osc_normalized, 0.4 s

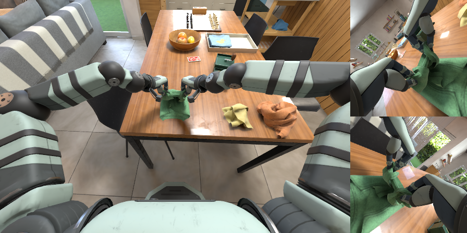R 554 -41 851, 17 19 -97, 83 51 24, 0, tips 12 31 105, 17 44 106, 2 44 106, -11 37 102. L 559 48 850, 17 -18 -97, -84 49 -23, 2, tips 13 -29 105, 19 -43 106, 4 -43 107, -11 -39 103. Base. Head 0 55. Camera 127 0 1271, 57 0 -82, 0 -100 0

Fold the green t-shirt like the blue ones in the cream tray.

[-0.190, 0.003, -0.164, 0.082, -0.146, 0.034, 1.00, 0.000, 0.000, 0.000, 0.000, 0.000, 0.000, 0.000, 0.000, 0.000, 0.000, 0.000, 0.000, -0.192, 0.001, -0.164, -0.082, -0.147, -0.038, 1.00, 0.000, 0.000, 0.000, 0.000, 0.000, 0.000, 0.000, 0.000, 0.000, 0.000, 0.000, 0.000, 0.000, 0.000, 0.000, 0.000, 0.000]
